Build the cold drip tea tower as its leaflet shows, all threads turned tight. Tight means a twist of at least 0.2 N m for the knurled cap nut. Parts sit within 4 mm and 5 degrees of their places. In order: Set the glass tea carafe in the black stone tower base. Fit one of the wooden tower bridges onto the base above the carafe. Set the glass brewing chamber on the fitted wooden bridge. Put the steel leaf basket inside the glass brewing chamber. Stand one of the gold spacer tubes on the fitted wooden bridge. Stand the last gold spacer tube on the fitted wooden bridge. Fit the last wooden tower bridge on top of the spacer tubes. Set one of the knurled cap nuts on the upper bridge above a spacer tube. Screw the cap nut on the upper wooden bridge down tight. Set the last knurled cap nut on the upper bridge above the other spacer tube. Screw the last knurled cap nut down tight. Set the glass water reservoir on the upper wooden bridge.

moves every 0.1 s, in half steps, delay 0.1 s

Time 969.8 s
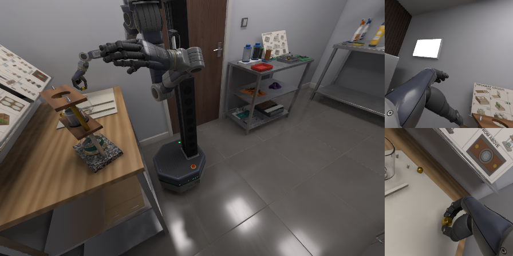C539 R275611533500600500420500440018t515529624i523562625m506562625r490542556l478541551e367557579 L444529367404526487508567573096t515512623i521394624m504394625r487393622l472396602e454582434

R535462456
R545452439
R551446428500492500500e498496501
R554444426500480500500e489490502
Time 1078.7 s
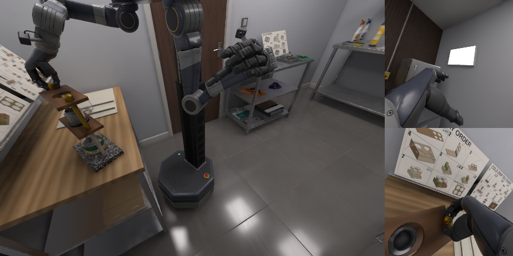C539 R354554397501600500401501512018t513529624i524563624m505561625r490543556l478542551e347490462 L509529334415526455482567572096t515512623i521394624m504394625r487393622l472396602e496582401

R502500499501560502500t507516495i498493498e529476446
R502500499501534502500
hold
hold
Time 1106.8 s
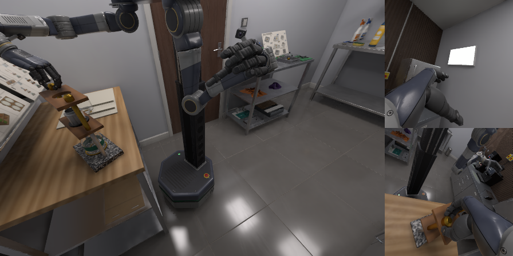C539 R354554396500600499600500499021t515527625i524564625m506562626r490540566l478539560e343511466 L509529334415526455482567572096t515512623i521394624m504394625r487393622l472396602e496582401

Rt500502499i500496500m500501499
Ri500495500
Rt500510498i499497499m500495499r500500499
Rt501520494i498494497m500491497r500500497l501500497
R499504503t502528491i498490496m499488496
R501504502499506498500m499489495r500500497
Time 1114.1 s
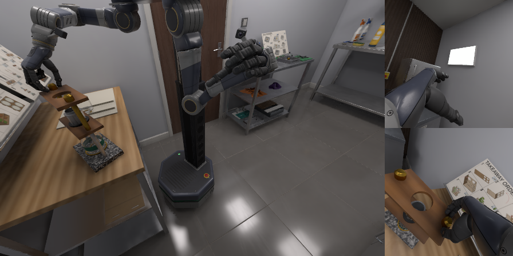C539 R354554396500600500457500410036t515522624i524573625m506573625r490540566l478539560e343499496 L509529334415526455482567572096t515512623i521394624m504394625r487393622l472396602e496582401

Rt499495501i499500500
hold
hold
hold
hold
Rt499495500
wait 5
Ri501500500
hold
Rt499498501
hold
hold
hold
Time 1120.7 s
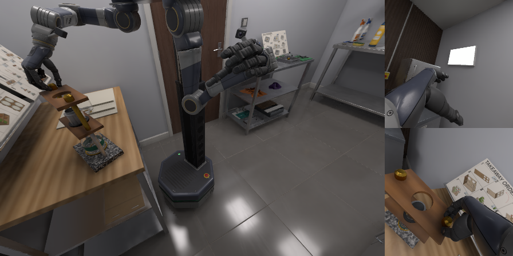C539 R354554396500600500456500410024t515525625i524563626m506565626r490540566l478539560e343499496 L509529334415526455482567572096t515512623i521394624m504394625r487393622l472396602e496582401

Rt500509499
Rt500508499
Rt500504499m500498499
Rt501514496i499494499m500493498r500500499l501501499
Rt502524492i498489497m500488496r500500497l501500497
Rt503530488i498487496m499486494l501500497
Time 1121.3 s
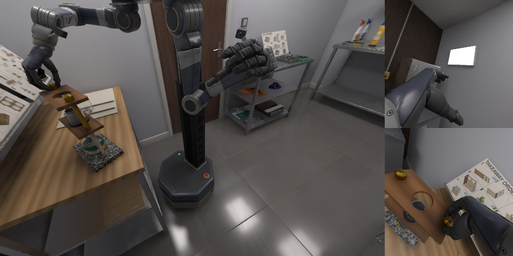C539 R354554397500600500457500410018t515530625i524563625m506564625r490540564l479539558e343499496 L509529334415526455482567572096t515512623i521394624m504394625r487393622l472396602e496582401

Rt503530488r500500497l501500497
R500504500498514501500i498487495r500500497l501500497e501488490
R500504500498536501500r500500497
R500504500501552502500r500500497l500500498
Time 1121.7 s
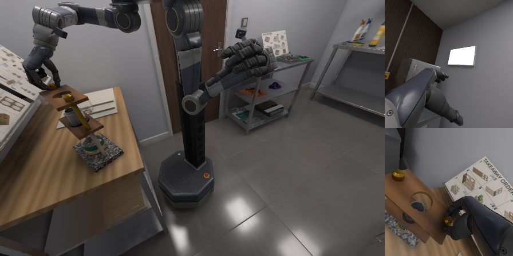C539 R355554397500600500446500416017t513532624i524562625m505564625r490540561l480539555e343497494 L509529334415526455482567572096t515512623i521394624m504394625r487393622l472396602e496582401

R498504501501560502500
R497504502500564500500t509528489i498488496m500486494r500501498l500501498
R497504502500566500500e503488431
R498504504501560502500
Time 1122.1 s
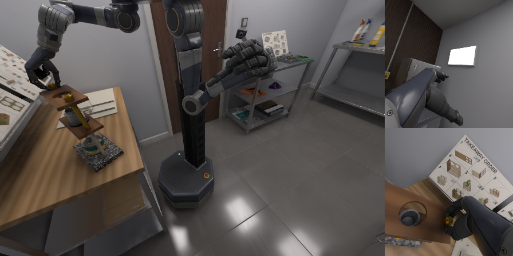C539 R355554396500600500414500449016t509532624i524561624m506564625r491540558l479540553e342495480 L509529334415526455482567572096t515512623i521394624m504394625r487393622l472396602e496582401

R498504504501550502500t512529489r499501498l500501499
R498502504500534500500
Rt514529489
Rr500502499l500501499
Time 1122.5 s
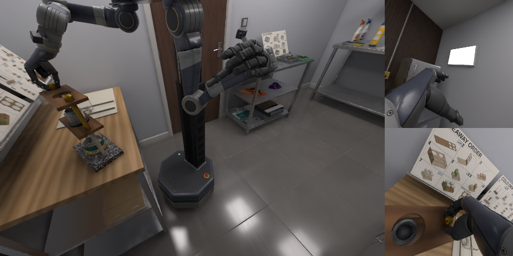C539 R355554396500600500404500471016t508532624i524561624m506565625r490541556l479541552e343495473 L509529333415526455482567572096t515512623i521394624m504394625r487393622l472396602e496582401

hold
Rt514526490i498490497m500486495
Rt506512497i499496499m500494498r500499500
Rt499500500i499500500m499500500l500499501
Rt499498500i500502500m499502500
Rt500497500i500503500m500503500
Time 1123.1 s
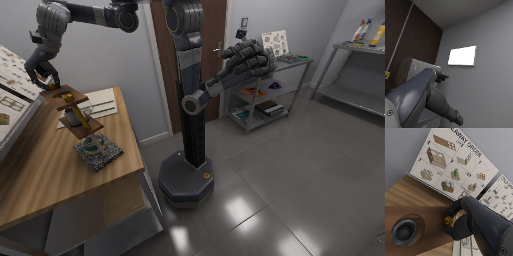C539 R354554396500600500404500471019t508530624i524562625m505566625r490542556l478541551e343494473 L509529334415526455482567572096t515512623i521394624m504394625r487393622l472396602e496582401

Rt501497500i500504500m500504500
Rt503489500i500510500m500508500r500500503l501500502
Rt505488500i500508500m501509500r500499504l501499503
Rt507489500m501508500r500499507
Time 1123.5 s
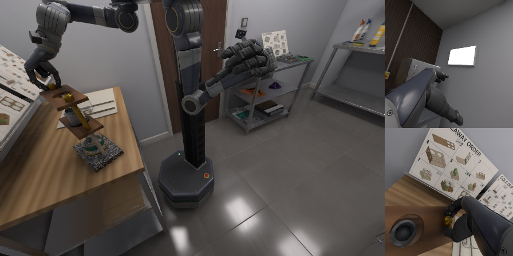C539 R354554396500600500404500472034t511523624i524571625m506573625r490541559l478540553e343495473 L509529334415526455482567572096t515512623i521394624m504394625r487393622l472396602e496582401

R502502503t507493500m501506500l500499505
Rt505497501i499501501r500500504
R501502502500486500500t501505500i499500500m500499500r500500503l500500504
R501502502500464500500t500516498i499495499m500492499r499500500l501500500e495498538
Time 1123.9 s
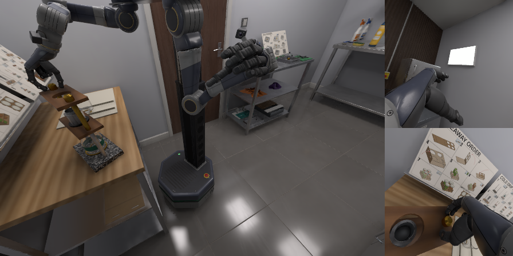C539 R354554396500600500405500468043t517517624i524572625m507578625r490540565l478539558e343495474 L509529334415526455482567572096t515512623i521394624m504394625r487393622l472396602e496582401

R500504504500436500500t500526494i499490498m499487497r500500497l501501497
R499504505500410500500t500526493i499489498m499488497l501500497e495514594
R499500505500414500500t500514496i499493499m500494499r500500497l501500498
R495500503498438501500t498508498i500498500m500498500r500500497l500500498
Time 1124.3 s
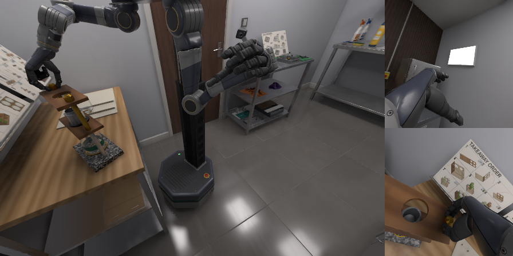C539 R355555397500600501438500422017t519533622i523564624m506567623r490540562l479540556e342497490 L509529334414526455482567572096t515512623i521394624m504394625r487393622l472396602e496582401

R494500501498466501500t495497501i501502501m501502501l500500498
R494500501498486501500t494491502i501505502m500505502r500501497l500500498
Rr500501500l500501500
Rt496495501m500503501r500500502l500500502
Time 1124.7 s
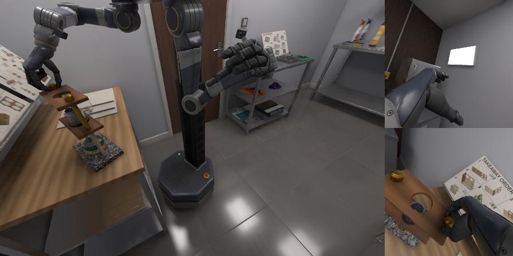C539 R354554396499600499451499413027t517527624i523567625m506571625r490541559l479540553e342499495 L509529334415526455482567572096t515512623i521394624m504394625r487393622l472396602e496582401

Rr500500504l500500503
Rt499506499i500498499m500497499
Rt500519495i499491498m500490497r499500500l501500500
Rt502530489i498485495m500485495r500500497l501500498
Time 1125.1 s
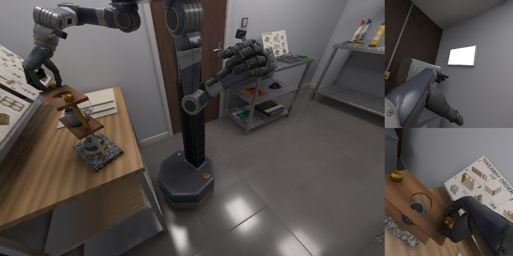C539 R354554397500600500451499413021t517529623i523564624m506567624r490541562l478540556e342499495 L509529334415526455482567572096t515512623i521394624m504394625r487393622l472396602e496582401

Rt502529489m500488496
Rt502528488i498486495m499489496r500501497l500501498
Rt502528488m499488496r500501497l500501498
R497502499500514500500l500501498e500488488
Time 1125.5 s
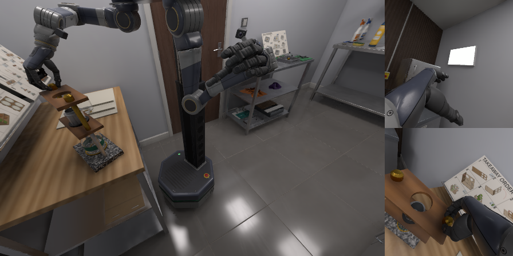C539 R355554397500600500451499413017t516532623i523563624m506564623r490541559l479541553e342499495 L509529334415526455482567572096t515512623i521394624m504394625r487393622l472396602e496582401

R497502499500536500500m500489496r500501498l500501498
R497502499501564502500
R496502500503590501500e502482408
R495502503501590502500t505528488i498489496m500487494r499501499
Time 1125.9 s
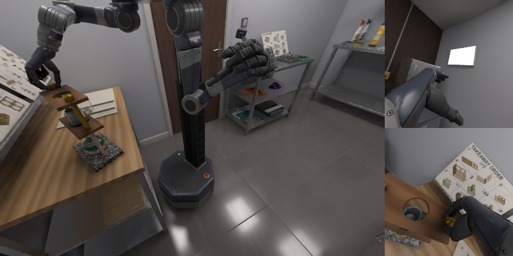C539 R355554396500600500418500442016t512532623i523560623m506566624r490542557l478542551e342495482 L509529334415526455482567572096t515512623i521394624m504394625r487393622l472396602e496582401

R492502507501568502500
R492500510501538502500t511528488i499491497m499485494e505494465
R493500511501516502500
hold
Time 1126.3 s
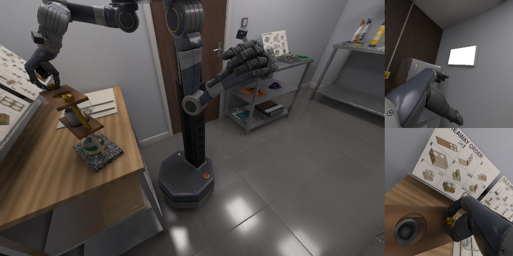C539 R355554395500600500405500470015t510533622i524559623m508567624r489543556l478542551e343494473 L509529333415526455482567572096t515512623i521394624m504394625r487393622l472396602e496582401

R493500509500504500500t513528488m498484493
Rt512527489i498492497m498484494
Rt506513496i499496499m499492498
Rt499500500i499500500m501500500
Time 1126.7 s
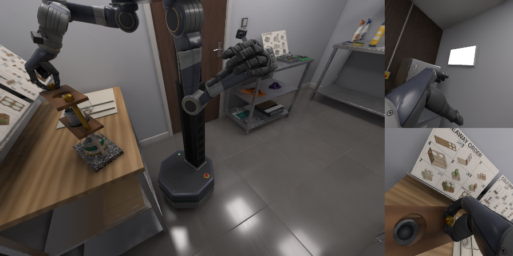C539 R355554396500600500404500470016t512532623i525559624m506567624r489543556l478542551e343494473 L509529334415526455482567572096t515512623i521394624m504394625r487393622l472396602e496582401

Rt499498500i500501500m501502500
Rt499498500i500503500m501503500
R496502509t500498500i500503500m500504500
Rt501490500i500510500m500509500r500499502l500499502
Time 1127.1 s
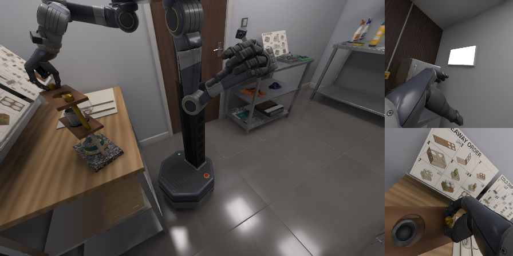C539 R354554396500600500404500471023t512529623i525563624m507570624r489543556l478542551e343494473 L509529334415526455482567572096t515512623i521394624m504394625r487393622l472396602e496582401

R499502505t502478501i500522501m500516501r501497504
Rt503467500i499526501m499523501r500498506l501498505
Rt504460498i499526501m499526501r500500504l500499504
Rt505463493i499522499m499520500r500500503l500500503
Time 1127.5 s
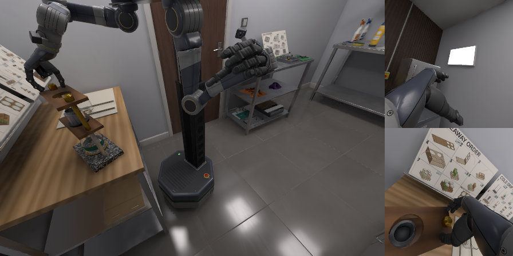C539 R354554396500600500404500472082t515496624i524591626m507596626r490541562l478540556e343494473 L509529334415526455482567572096t515512623i521394624m504394625r487393622l472396602e496582401

Rt501485497i499517498r500500502l500500502
Rt499503501i499510497m500502499r500500502
Rt498510504i500502500r500500502l501500501
Ri500497501r500500502l501500501
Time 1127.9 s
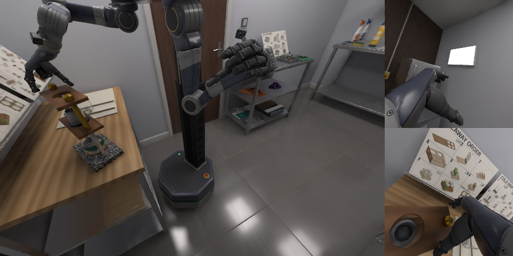C539 R354555396500600500404500472096t515485622i523607624m506605625r490541564l478540558e343494473 L509529334415526455482567572096t515512623i521394624m504394625r487393622l472396602e496582401

hold
Rl500499501
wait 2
R495494508
R486486515497498499500
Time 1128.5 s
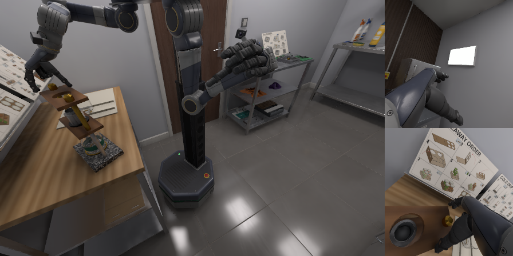C539 R354555397500600500404500472096t515489623i523605624m506605625r490541566l478539559e343494474 L509529334415526455482567572096t515512623i521394624m504394625r487393622l472396602e496582401

R472484528494494497500
R460490538491492496500
R446502550488490495500e499512605
R432510561483486494500e510524636
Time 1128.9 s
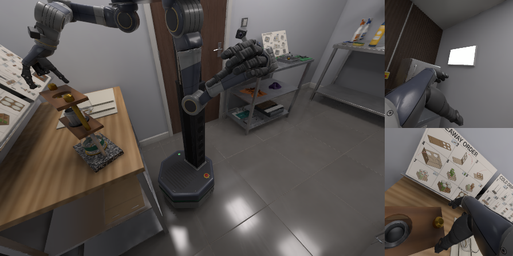C539 R347552403502600495406500467096t515489623i523605624m506605625r490541566l478539559e342495491 L509529334414526455482567572096t515512623i521394624m504394625r487393622l472396602e496582401

R428520570479482492500e526546650
R430528574477480488500e542558647
R434534576478478487500e556560630
R438536576477478485500e563560611
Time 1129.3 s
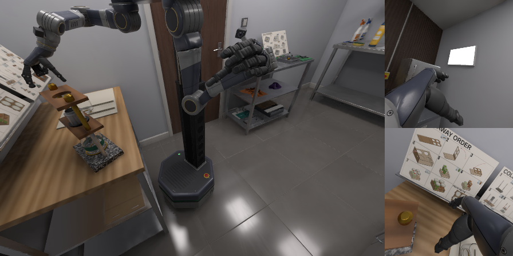C539 R332558418511598481411501454096t515489623i523605624m506605625r490541566l478539559e352506522 L509528334415526455482567572096t515512623i521394624m504394625r487393622l472396602e496582401

R442538576477480485500e566562591
R443542577478480487500
R446544578480480486500
R449546579482480485500
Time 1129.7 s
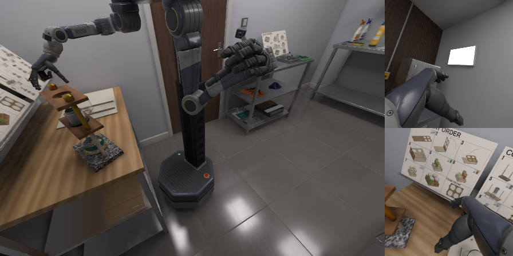C539 R319567434525591467419501441096t515489623i523605624m506605625r490541566l478539559e365522537 L509529334415526455482567572096t515512623i521394624m504394625r487393622l472396602e496582401

R453548579483480487500
R458550578486482488500
R462552578490486492500e507538489
R466552576495492496500e504522491
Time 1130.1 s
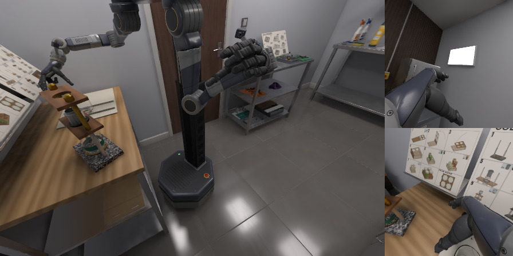C539 R309577452540583461428501430096t515489623i523605624m506605625r490541566l478539559e370536536 L509529334415526455482567572096t515512623i521394624m504394625r487393622l472396602e496582401

R469552577e504520491
R472554579e501518490
R476556577e498514489
R479554570e492512486
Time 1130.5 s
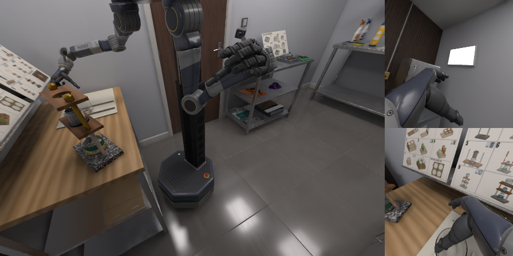C539 R303590469541582460430501429096t515489623i523605624m506605625r490541566l478539559e370540534 L509528334415526455482567572096t515512623i521394624m504394625r487393622l472396602e496582401

R484546556
R488534539
R494520522
hold
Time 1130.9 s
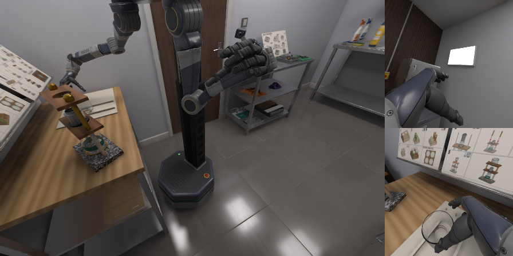C539 R299599480541582460430501429096t515489623i523605624m506605625r490541566l478539559e369542531 L509528334415526455482567572096t515512623i521394624m504394625r487393622l472396602e496582401

R503498501500500500500
hold
hold
Rt500499499i500502499m500501500
Rt500492497i500509496m499506498r500501505l501500502
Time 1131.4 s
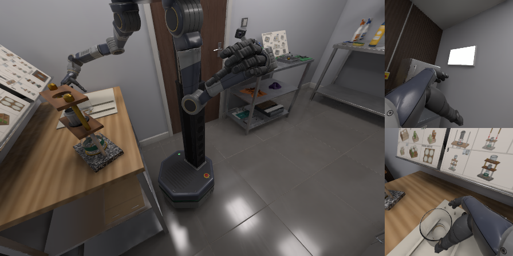C539 R299600481541582460430501429096t515489623i523605624m506605625r490541566l478539559e369542531 L509528334415526455482567572096t515512623i521394624m504394625r487393622l472396602e496582401

Rt498484492i499517490m499514492r498511532l501499516
Rt498480487i498521485m498517489r496548548l497523542
Rt500484487i498513489m498515489r496579533l492566536
Rt500491491i499509492m499512490r498575505l488581507
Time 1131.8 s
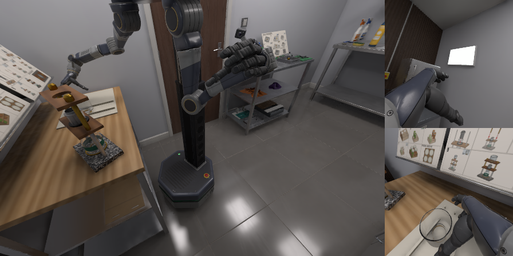C539 R299600481541582460430501429096t514468611i522626611m504623614r486586616l475564604e368542531 L509529334415526455482567572096t515512623i521394624m504394625r487393622l472396602e496582401

Rt501496495r502542490l493557484
Rt501498498m500504497r502516492l500522484
Rt501500500i500499501m500500501r501503499l502507493
R507504496t500504505i500494505m500496505r500496504l503498502
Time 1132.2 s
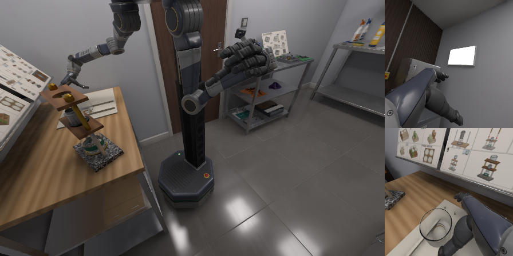C539 R299600481541582460430501429096t515464607i521630607m504630609r487629606l470622587e369542531 L509529334415526455482567572096t515512623i521394624m504394625r487393622l472396602e496582401

R514512492m500495505l501498503
R521522485498498501500t500504504i500494504m500494504r500495504l501497504
R527530479498496501500t500504503i500496503m500495503r500497503
R525530479t500504502r500498502
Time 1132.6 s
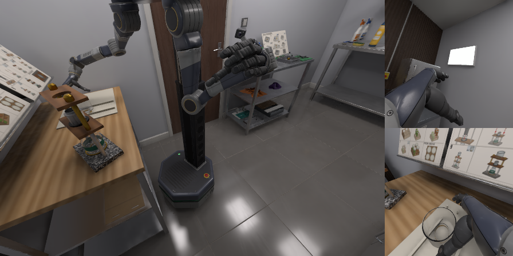C539 R303605476542582461431500428096t515470613i521622614m504622615r487623612l472618592e371545530 L509529334415526455482567572096t515512623i521394624m504394625r487393622l472396602e496582401

R520526483t500503502
R516524488t500504502i500497501m500498501
R514520492t500501500i500500501m500500501l500501499e505506501
R510512494t500504502i500497502m500498501
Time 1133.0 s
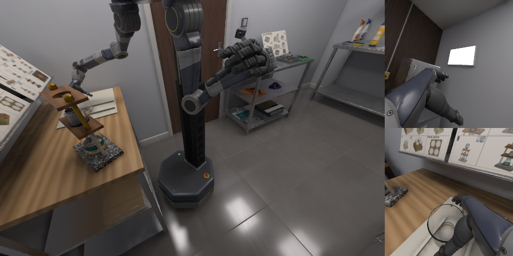C539 R306610474542582461431500427096t515474615i521620615m504621616r488622612l472617592e373548530 L509529334415526455482567572096t515512623i521394624m504394625r487393622l472396602e496582401

Rt500499499i500501500m500501500
R503498501498500501500
hold
Rt500499500i500499501m500499501r500498501l500498501
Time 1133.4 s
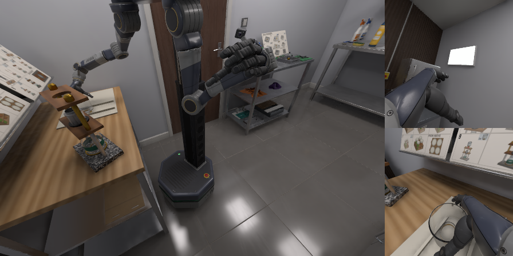C539 R306611474542582460431500427096t514474614i521621615m504622616r488622612l472617592e373549530 L509529334415526455482567572096t515512623i521394624m504394625r487393622l472396602e496582401

Rt501504503i500494504m500494504r500494504l500495505
Rl500494505
Rt501504503i500494504m500494504r500495504l500495504
Ri500495503m500495503r500495503l500496503
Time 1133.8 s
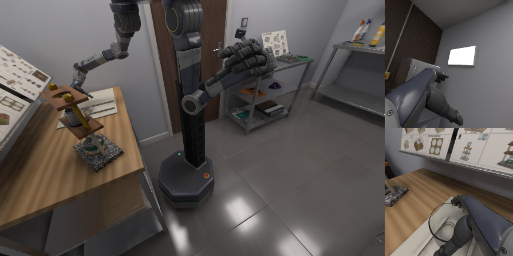C539 R306611474542582460431500427096t515477617i521615619m504616620r488616616l472611598e373549530 L509529334415526455482567572096t515512623i521394624m504394625r487393622l472396602e496582401

Rt500502501i500494503m500495503r500494503l500496503
Rt500503501i500494503m500495503r500494503l500493505
Rt500504502i500495503m500495503r500495503
Ri500496502m500495502r500496502
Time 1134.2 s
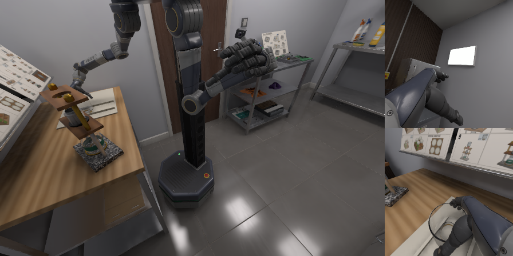C539 R306611474542582460431500428096t515481619i521609623m504609624r488609620l472603603e373549530 L509529334415526455482567572096t515512623i521394624m504394625r487393622l472396602e496582401

Rt500505503i500500499m500494501r500495501l500498501
R503500501t500505503i500501499m500495500r500495501
Rt500503501m500495500r500494500
Rt500499499i500502499m500494500r500495500l500501500
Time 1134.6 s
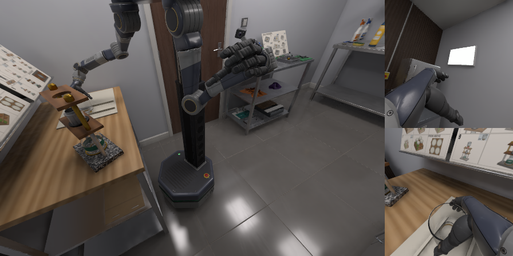C539 R306611474542582460431500427096t516484622i521609622m504603625r488603622l472601604e373549530 L509529334415526455482567572096t515512623i521394624m504394625r487393622l472396602e496582401

Rt499504501m500499500r500498500l500499501
Rt499513504i499496502m500498501
Rt500522506i499491503m500495501
Rt501524505i499488504m500491501
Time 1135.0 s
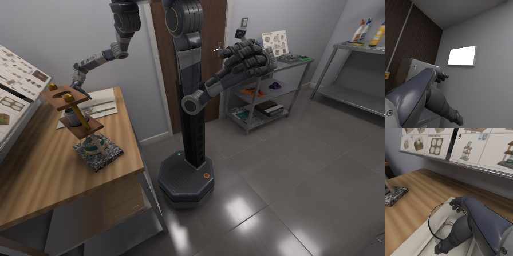C539 R306611474542582460431500428096t515489623i521609622m504603625r488601622l472600605e373549530 L509529334415526455482567572096t515512623i521394624m504394625r487393622l472396602e496582401

R502494499t500522504m500490500
R502488499i500488503
R502482499t500519503i500486503m500488500r500495501
R503478501
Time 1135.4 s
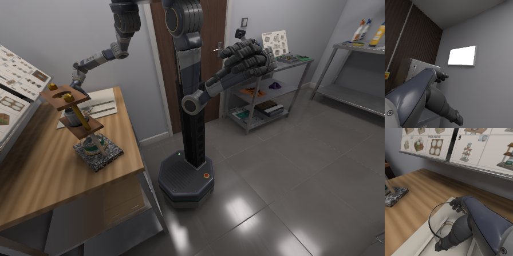C539 R306609473542582460431500427096t515491624i521607622m504603625r487601622l472600605e373548531 L509529334415526455482567572096t515512623i521394624m504394625r487393622l472396602e496582401

R504482502
R502488503i500491503m501489501
hold
R502496499
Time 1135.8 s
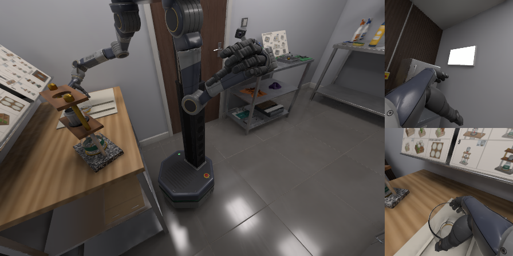C539 R306607474542582460431500428096t515491624i521607623m504603625r487600622l472600605e374547531 L509528334415526455482567572096t515512623i521394624m504394625r487393622l472396602e496582401

hold
R505488492
R509472483501498502500
R512452470501494502500
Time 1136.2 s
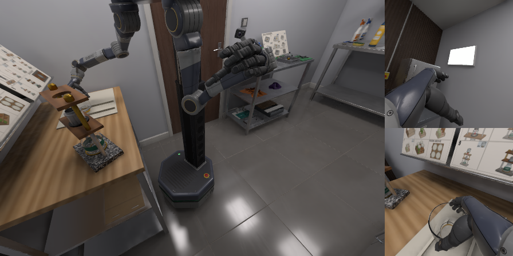C539 R307605472542582461432500427096t515491624i521607623m504603625r487600622l472600605e374547532 L509528334415526455482567572096t515512623i521394624m504394625r487393622l472396602e496582401

R517434458500492500500t499518503i500489503e490474511
R523422449499490498500e488468512
R527414447499488498500e486466511
R531412449498486501500e484466509
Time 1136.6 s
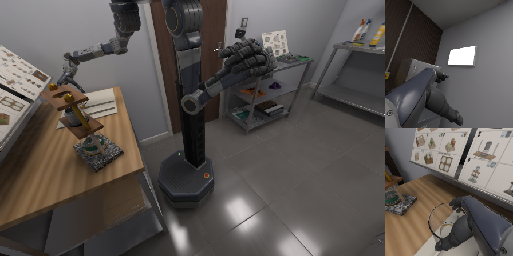C539 R312586460545582465439500421096t515491624i521606623m504603625r487600622l472600605e372541535 L509529334415526455482567572096t515512623i521394624m504394625r487393622l472396602e496582401

R533410450498486501500e482464506
R534410452498486501500e480464502
R537414453499484498500e477464497
R542416452499484498500e475462494
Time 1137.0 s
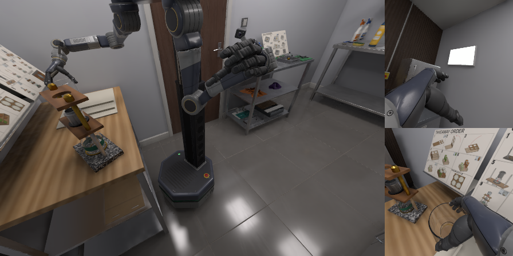C539 R318570450549582469447500415096t515491624i521606623m504603625r487600622l472600605e367532535 L509529334415526455482567572096t515512623i521394624m504394625r487393622l472396602e496582401

R543414454498484501500e476464491
R547416454497484499500t500517503i499490503e474462487
R549420453499484498500
R552422451499482498500
